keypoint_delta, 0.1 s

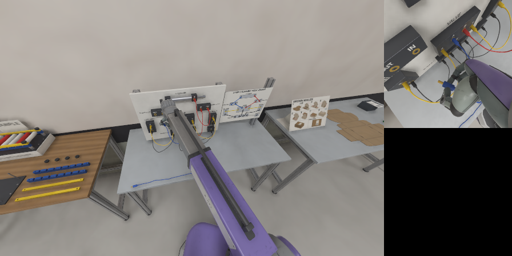R -203 626 662, -68 73 -3, 64 62 45, 0, tips 18 36 104, 19 59 104, 7 33 70, -8 29 64, -17 31 57. Base. Camera 920, 0 70 72, 100 0 0

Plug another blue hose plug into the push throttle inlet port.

R498489507490491528492492523t501508496i502490494m500500500r500500498l501500501 B500500500
